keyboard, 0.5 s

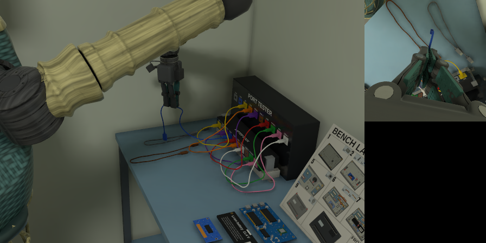R -29 665 1472, 5 100 -2, 52 0 85, 2. Base. Camera 862, 1 45 89, 100 -2 0

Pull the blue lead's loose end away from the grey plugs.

> d15 f2 s23 x2
